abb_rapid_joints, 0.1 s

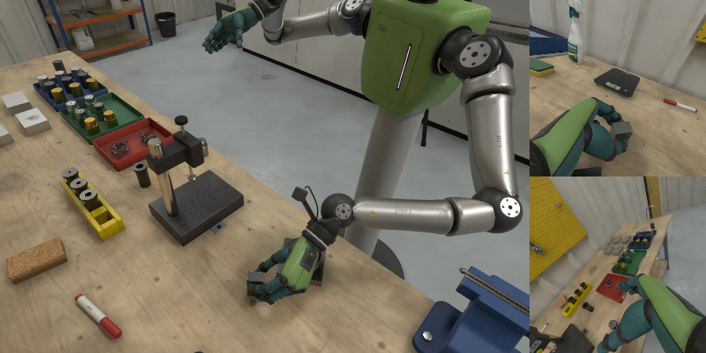R joints 49 56 -24 134 43 -93 126, 529 -245 309, 63 57 -53, 58 -80 -17, 96, tips 15 -12 123, 21 106 124, 4 106 125, -13 107 122, -28 104 102. L joints 35 47 -40 91 10 -52 119, 697 346 42, 66 -38 -64, -51 -86 -1, 21, tips 15 -29 124, 24 -64 126, 7 -65 125, -10 -40 66, -21 -39 60. Camera 846 680 655, -33 -67 -66, -90 44 0
T_ROB_R: MoveAbsJ [48.9,56.4,-23.8,134.0,42.6,-92.9,126.2], vmax, fine, tool0;
T_ROB_R: g_MoveTo 96.0;
T_ROB_R: Set_thumb [14.9,-12.0,123.1];
T_ROB_R: Set_index [21.1,105.6,124.2];
T_ROB_R: Set_middle [3.9,106.3,125.3];
T_ROB_R: Set_ring [-12.6,106.7,121.6];
T_ROB_R: Set_little [-28.1,104.4,102.2];
T_ROB_L: MoveAbsJ [35.0,46.8,-40.2,91.0,9.7,-52.1,119.4], vmax, fine, tool0;
T_ROB_L: g_MoveTo 20.5;
T_ROB_L: Set_thumb [15.3,-29.1,124.4];
T_ROB_L: Set_index [23.8,-64.4,125.8];
T_ROB_L: Set_middle [6.6,-64.8,125.4];
T_ROB_L: Set_ring [-9.7,-40.1,66.3];
T_ROB_L: Set_little [-21.2,-39.1,59.8];

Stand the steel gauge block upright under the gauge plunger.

T_ROB_L: g_MoveTo 4.6;
T_ROB_L: Set_thumb [15.3,-30.1,124.4];
T_ROB_L: Set_index [23.8,-63.4,125.8];
T_ROB_L: Set_middle [5.6,-64.8,125.4];
T_ROB_L: Set_ring [-9.8,-39.9,66.7];
T_ROB_L: Set_little [-20.9,-38.8,60.2];
